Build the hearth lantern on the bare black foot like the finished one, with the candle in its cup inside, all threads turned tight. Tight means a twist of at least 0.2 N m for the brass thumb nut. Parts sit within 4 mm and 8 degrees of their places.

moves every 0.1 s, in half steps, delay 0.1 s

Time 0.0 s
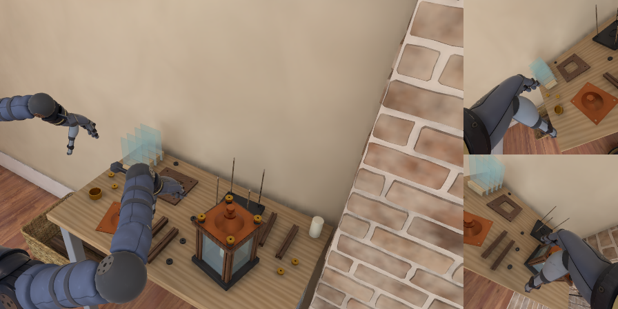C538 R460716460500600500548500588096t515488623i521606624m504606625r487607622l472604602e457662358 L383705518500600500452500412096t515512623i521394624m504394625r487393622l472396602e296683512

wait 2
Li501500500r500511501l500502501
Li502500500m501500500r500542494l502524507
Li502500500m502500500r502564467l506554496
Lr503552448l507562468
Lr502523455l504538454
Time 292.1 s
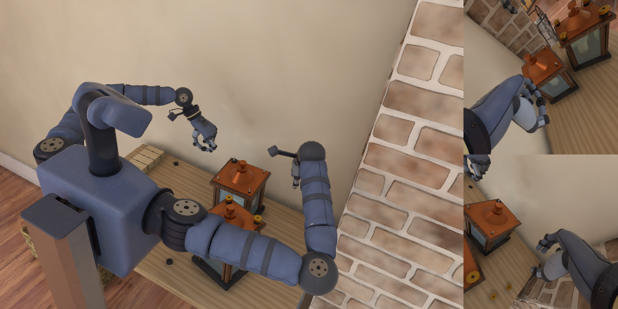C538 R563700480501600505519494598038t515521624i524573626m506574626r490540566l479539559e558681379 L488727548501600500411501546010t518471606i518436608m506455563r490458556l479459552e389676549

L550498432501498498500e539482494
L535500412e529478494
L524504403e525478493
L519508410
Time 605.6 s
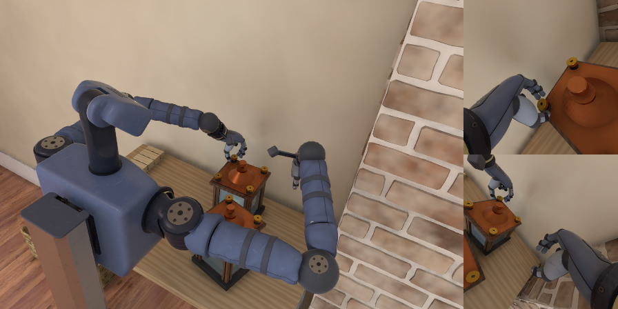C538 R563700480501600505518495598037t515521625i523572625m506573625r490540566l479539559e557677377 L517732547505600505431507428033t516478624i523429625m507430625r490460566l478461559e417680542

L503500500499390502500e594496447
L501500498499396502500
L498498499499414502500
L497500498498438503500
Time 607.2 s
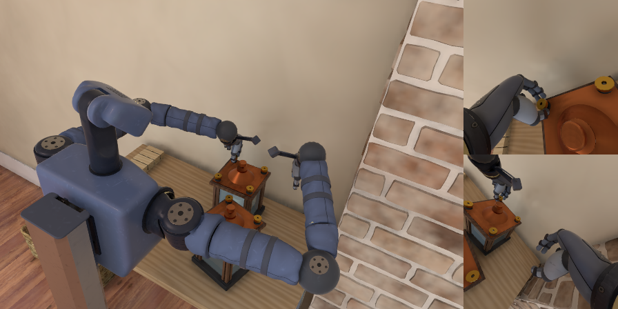C538 R563700480501600505518495598037t515521625i523572625m506573625r490540566l479539559e557677377 L517732547502600505456505410023t515472624i523434625m507435625r490460566l478461559e425680539

L496500502498606499500t503469488i498516495m499516493r500500497l501500497e417504541
L498500503498596499500t505459480i497520492m499520490e437498528
Re499498502 L498500503498584499500t503462482r500500497e458484516
Re498498499 L500500503500578497500t502464483i498519493m499518491r500500497l500500498e476484509
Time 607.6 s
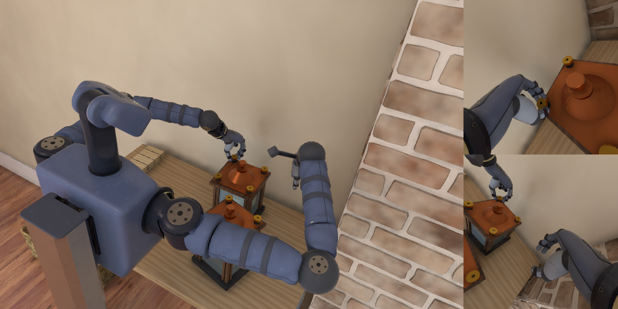C538 R563700480501600505518495598037t515521625i523572625m506573625r490540566l479539559e557677377 L516732547504600502411504455017t518469624i523437625m506437624r490460563l479461557e413680544

L500498503501574498500t500467485i499518493m500517492l501500498
L502498504500570500500t499470487i499516495m500514494r500500497l501499498
L502500504498570499500t498476491i497512496m501512495r500500497l500499498
L502500504498576499500t496483495i497507498m500508497l500500498
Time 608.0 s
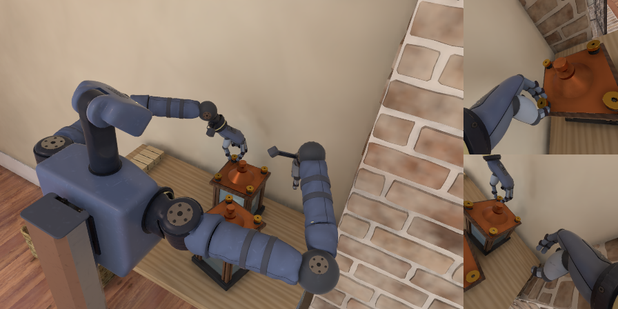C538 R563700480501600505518494598037t515521625i523572625m506573625r490540566l479539559e557677377 L516732547505600499401505515016t518469624i525438625m506438625r490460560l479460554e412684545

L502500504500580500500t496486496i498506498m500507498r500499497l500500498
L502500504500578500500t495487496m500506498l500499498
L502500504500570500500t495488496i499506498
L503500502500554500500t495487496r499499499
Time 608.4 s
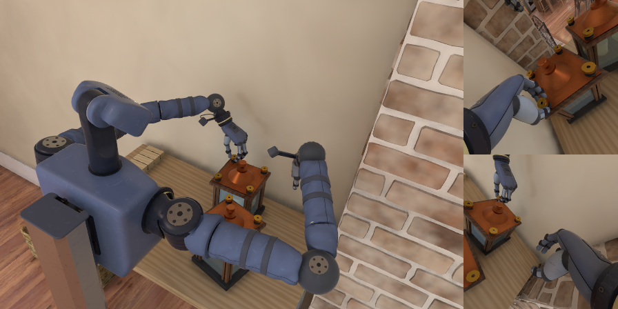C538 R563700479501600505518494598037t515521625i523572625m506573625r490540566l479539559e557677377 L516732547504600497421505561018t518470624i524437625m506437625r490459557l479459552e422688540

L502500501500530500500t496485495i498508498m500508497l500499499
Lt496483494i498509497r499498499
Lm500508496
Li498509497
